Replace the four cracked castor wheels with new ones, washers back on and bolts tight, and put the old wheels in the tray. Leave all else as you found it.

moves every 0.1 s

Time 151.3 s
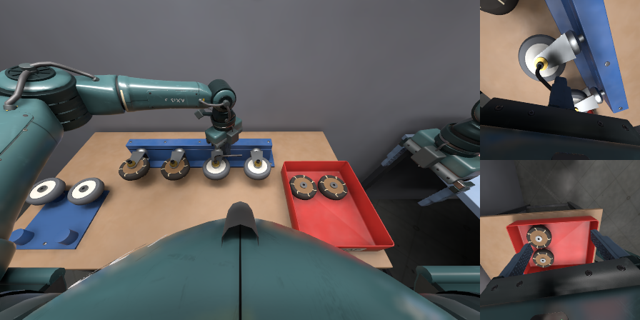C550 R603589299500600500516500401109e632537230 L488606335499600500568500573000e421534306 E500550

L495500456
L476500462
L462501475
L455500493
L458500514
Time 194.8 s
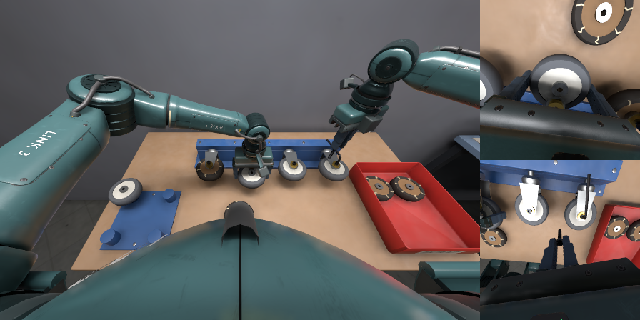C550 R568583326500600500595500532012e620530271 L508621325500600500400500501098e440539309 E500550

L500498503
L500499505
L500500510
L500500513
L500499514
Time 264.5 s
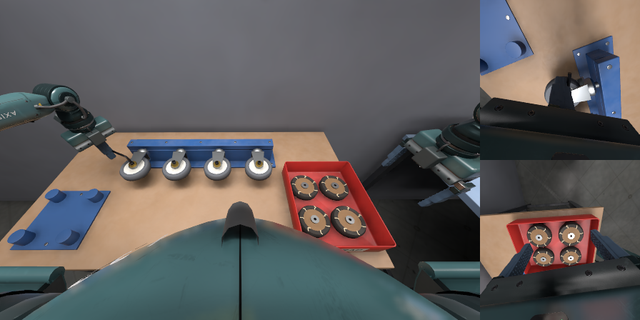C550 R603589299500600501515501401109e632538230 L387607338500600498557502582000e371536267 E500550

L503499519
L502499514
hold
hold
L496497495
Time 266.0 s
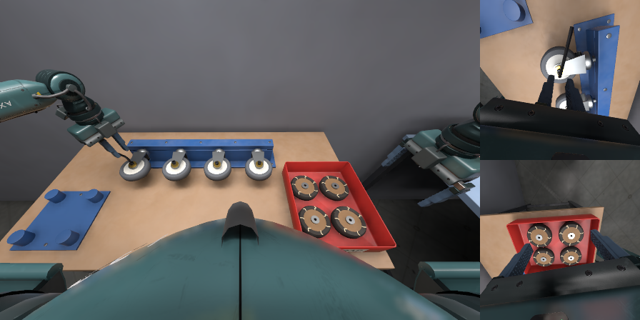C550 R603590299500600500515500401109e633538229 L402598334506600497545500589022e371534266 E500550

hold
hold
hold
hold
hold
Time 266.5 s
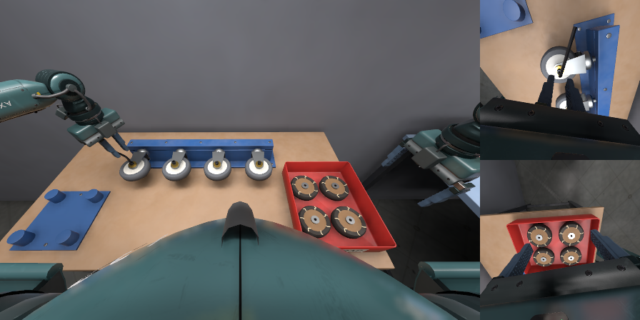C550 R603590299500600500515500401109e633538229 L402598334506600497545500589022e371534266 E500550

hold
hold
L499508500499501499500
L499516500499502499500
L500520500
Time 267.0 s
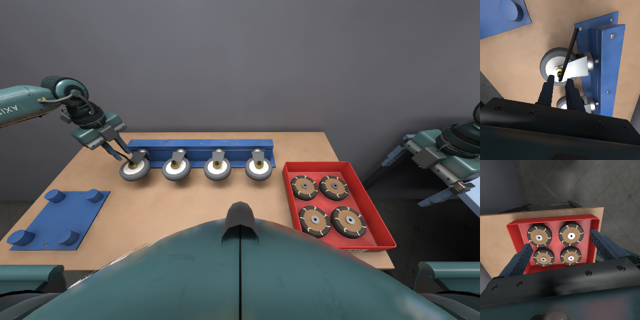C550 R603590299500600500515500401109e633538229 L402602334507600496547500588022e371535266 E500550

L501519500
L501512500e502500503
L500506500
hold
hold
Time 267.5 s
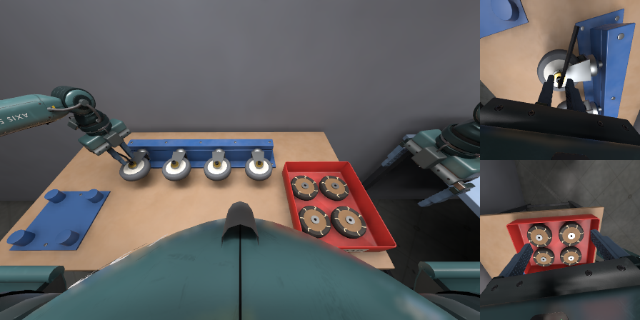C550 R603590299500600500515500401109e633538229 L402607333507600496547500588022e372535267 E500550

L500500500500500500478
hold
hold
hold
hold
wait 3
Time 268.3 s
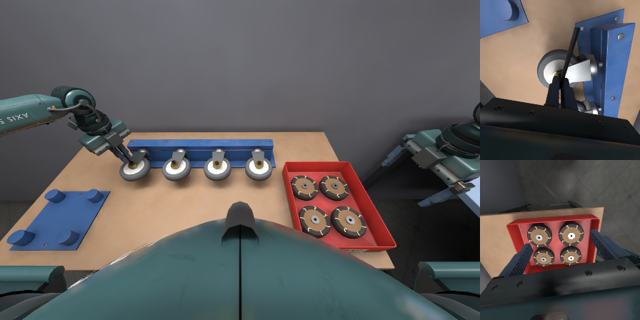C550 R603590299500600500515500401109e633538229 L402607333507600496547500588005e372535267 E500550

L500497500501500502500
L501495500502500504500
L501495499503500504500
L503494499502500504500
L512485500501501502500
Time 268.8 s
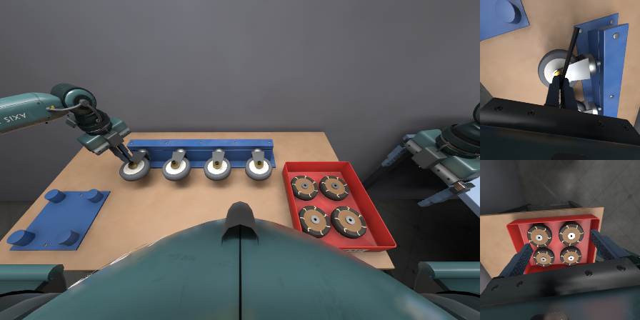C550 R603590299500600500515500401109e633538229 L402605333501600500547500588005e371535267 E500550

L524478501500503501500
L537483500500504500500
L545493500500504500500
L547498500500503500500
L548499500500503500500e517493524
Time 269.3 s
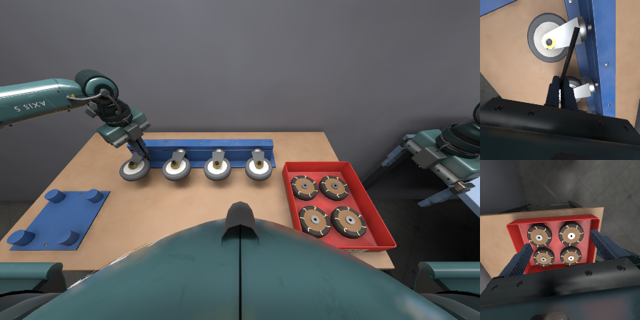C550 R603590299500600500515500401109e633538229 L422598333500600500552500585005e376532275 E500550

L549499500500504500500
L545499500500504500500
L527500500
L509500500
hold
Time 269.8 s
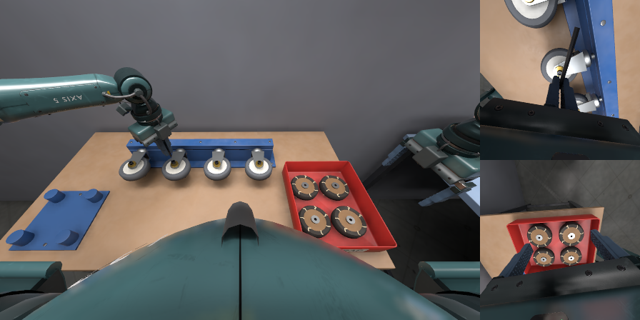C550 R603589299500600500515500401109e632537229 L440597333500600500556500583005e384530284 E500550

hold
hold
hold
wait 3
L499503501499505499500
L499506501498511498500
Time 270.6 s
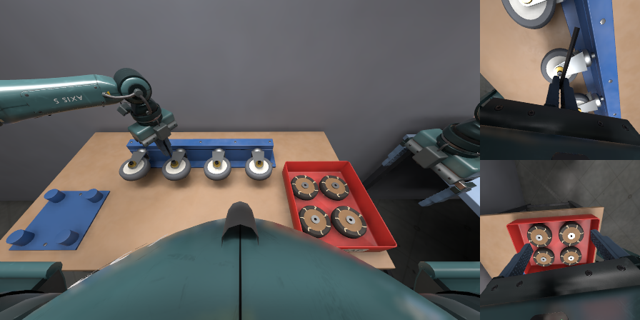C550 R603589299500600500515500401109e633538229 L439598333501600499561500580005e384530284 E500550

L500507501498513497500
L500506502498513498500
L500507501498513498500
L501507501498512498500
L500508501497507497500
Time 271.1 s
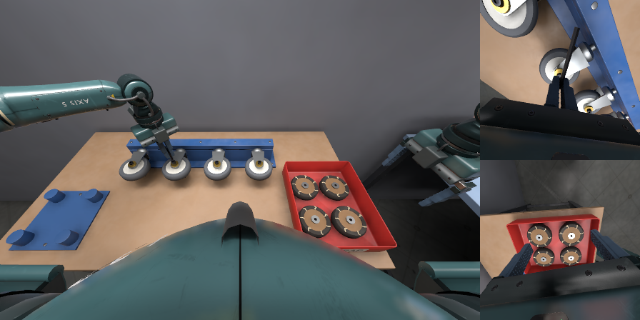C550 R603589299500600500515500401109e633537229 L440602334505600494577500563005e385533285 E500550

L500508500496502496500
L500506500
L499503501
L498502502500498500500
L498501502500497500500
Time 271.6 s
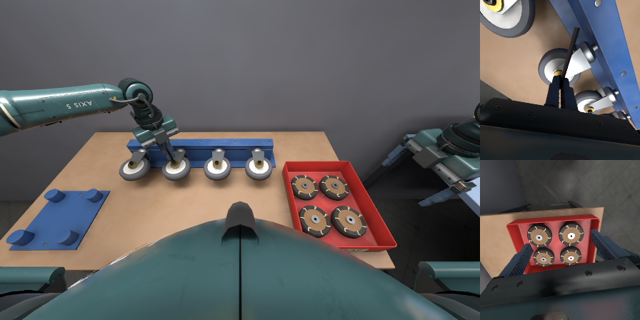C550 R603589299500600500515500401109e632538229 L439604334508599490577500564005e385535286 E500550

L498501500506501500500
L498501498511505501500
L500501500505501506500
L502502502497496510500
L501503502499500507500
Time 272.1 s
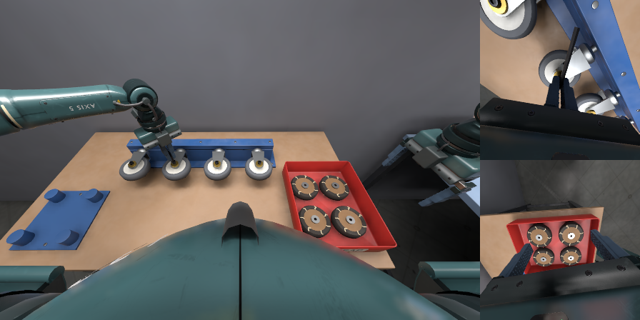C550 R603589299500600500515500401109e632538229 L440604334499600496577504564005e385534286 E500550

L500504500504506501500
L499504500504503498500
L499502500501497499500
hold
L499502500500498501500
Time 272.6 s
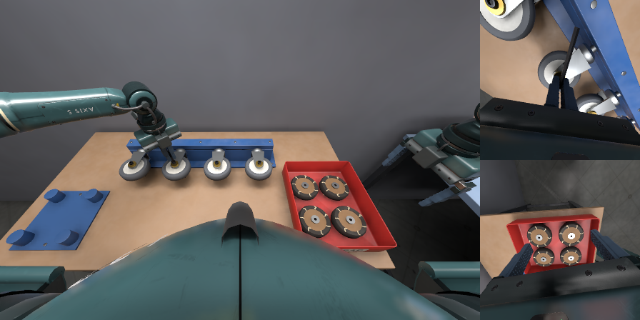C550 R603589299500600500515500401109e632537229 L440605334500600499578500562005e385534285 E500550

hold
hold
L499502500500500500511
hold
hold
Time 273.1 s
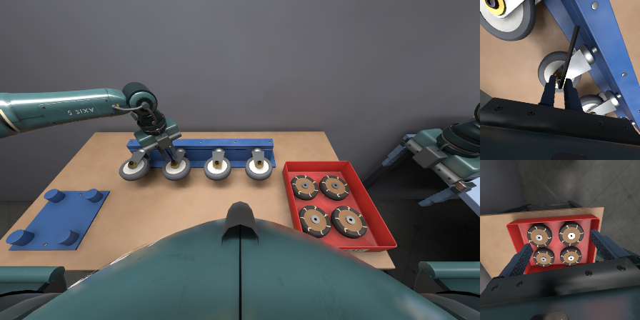C550 R603589299500600500515500401109e633537229 L440606334500600499578500563016e385534285 E500550

hold
L501497500
L500482500e500488499
L497468500500500500484e496485495
L478476498e487493485
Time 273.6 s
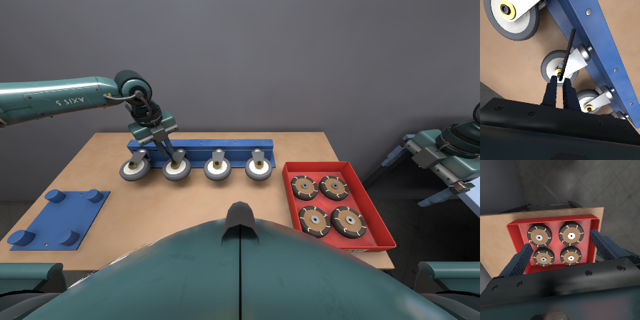C550 R603590299500600500515500401109e632538229 L438598334500600500578500563007e384532284 E500550

L459498498e480501476
L459518508500500500500
L474526520
L493520525
L507508524
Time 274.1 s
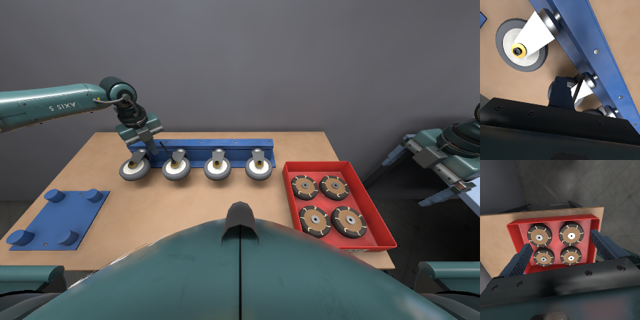C550 R603589299500600500515500401109e633537229 L425605341500600499578500563000e381534281 E500550

L515500521
L518499519
L522500516
L528500512
L535500503
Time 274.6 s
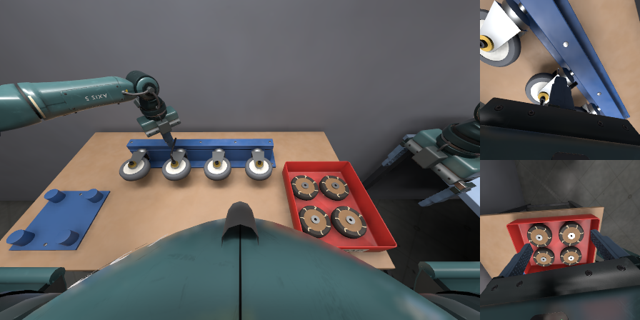C550 R603589299500600500515500401109e633537229 L437605350500600499578500563000e391535291 E500550

L539500493
L537500479e508496506
L531500466e499494499
L518500455e490495492
L502501451
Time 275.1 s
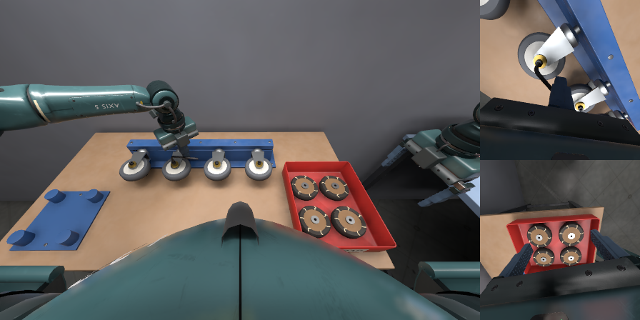C550 R603590299500600500515500401109e632538229 L452605333500600500578500563000e393533293 E500550

L483501456
L469501466
L459501483
L455500501
L461500521
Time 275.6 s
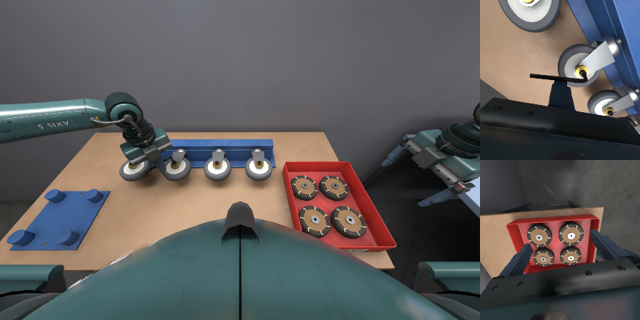C550 R603590299500600500515500401109e633538229 L433605324501600500578499563000e378534277 E500550

L473500537
L492500545e517498522
L511500544e526497531
L529499534
L542500519
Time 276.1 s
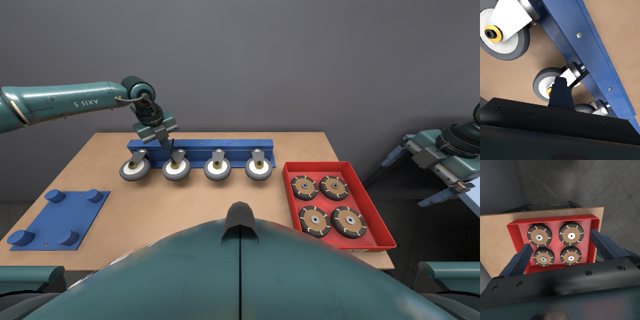C550 R603590299500600500515500401109e633538229 L437606344500600499578500563000e387534288 E500550

L545500499
L541500480
L527500464
L511500455500499500500
L489501457e477496479
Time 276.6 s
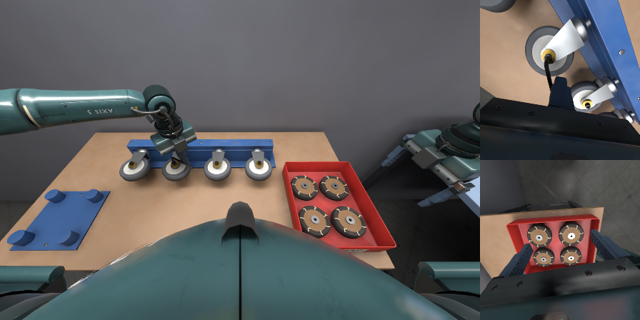C550 R603590299500600500515500401109e632537229 L451606328500600500577500563000e390534291 E500550

L472501465
L459501481
L454500499
L460500519
L471500535
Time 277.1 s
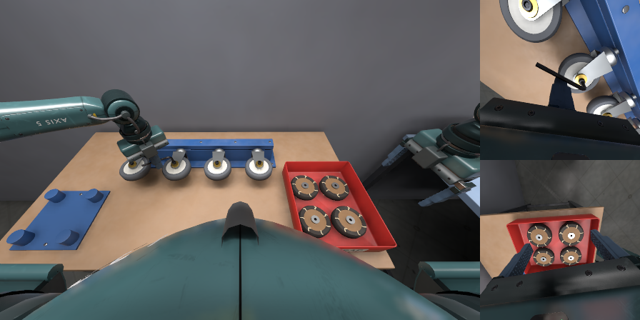C550 R603589299500600500515500401109e633538229 L431606327500600500577500564000e378533277 E500550

L490500544
L509500545e525498530
L528500535e530496532
L541500521
L545500501501500500500
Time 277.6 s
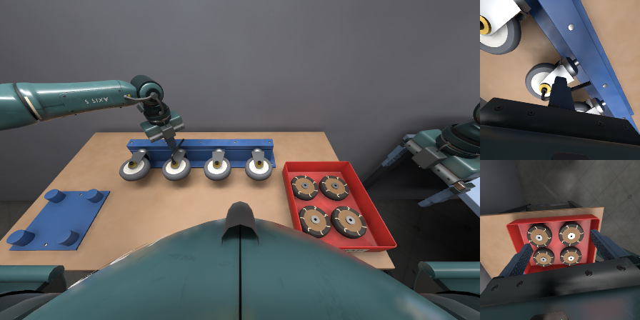C550 R603590299500600500515500401109e632538229 L442606344500600499577501563000e391533291 E500550

L541500482
L528500465
L512500456
L491501456
L473501464
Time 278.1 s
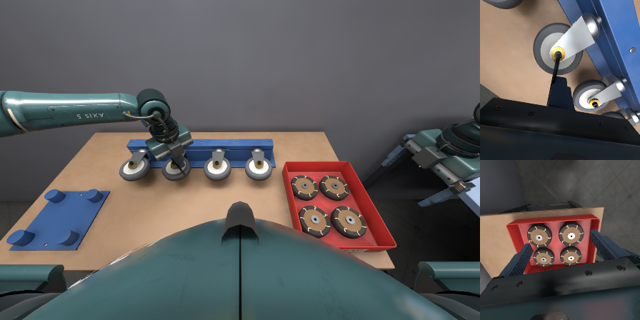C550 R603589299500600500515500401109e632538229 L448606325500600500577500564000e388533288 E500550

L460501480
L455500497
L459500517e488498484
L470500534
L488500544
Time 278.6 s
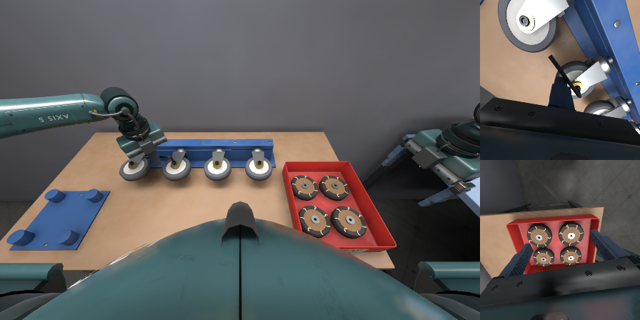C550 R603589299500600500515500401109e633538229 L429606332501600500577500564000e378533277 E500550

L507500544
L526500536
L540500523
L545500503
L543500484e515495512
